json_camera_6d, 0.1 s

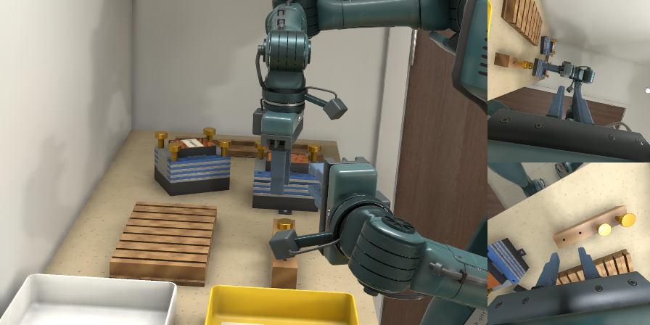R 57 30 1279, -3 94 33, -23 32 -92, 37. L 92 22 989, -23 -33 92, 4 -94 -33, 17. Base. Camera 553, 5 -95 -32
{"right": {"position": [0.057, 0.030, 1.279], "rotation": [0.973, 0.107, -0.205, -0.229, 0.317, -0.920], "gripper": 0.037}, "left": {"position": [0.092, 0.022, 0.989], "rotation": [-0.972, 0.041, -0.230, 0.038, -0.944, -0.328], "gripper": 0.017}, "base": [0.000, 0.000, 0.000]}

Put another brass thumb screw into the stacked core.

{"right": {"position": [0.060, 0.041, 1.254], "rotation": [0.964, -0.047, 0.262, 0.263, 0.327, -0.908], "gripper": 0.037}, "left": {"position": [0.092, 0.022, 0.989], "rotation": [-0.972, 0.041, -0.230, 0.038, -0.944, -0.328], "gripper": 0.017}, "base": [0.000, 0.000, 0.000]}
